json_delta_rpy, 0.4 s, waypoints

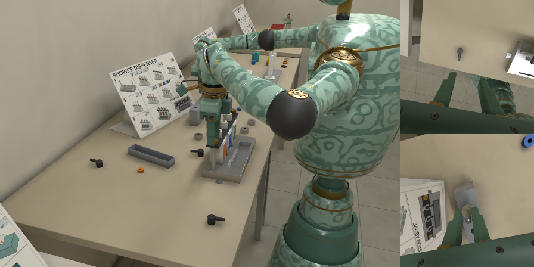R 596 -403 115, 1 1 -100, -100 2 -1, 17. L 350 338 270, 0 0 -100, 1 -100 0, 39. Base. Camera 124 1206 730, 26 -86 -45, -96 -29 0

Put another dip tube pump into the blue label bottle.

{"right": {"position": {"x": -0.4, "y": -0.8, "z": 0.7}, "rotation": {"roll": 0.0, "pitch": -0.1, "yaw": 0.1}, "grip": 0.00}, "left": {"position": {"x": 0.0, "y": -0.1, "z": 0.0}}, "base": {"forward": -0.1, "left": -0.1, "turn_left": 0.0}}
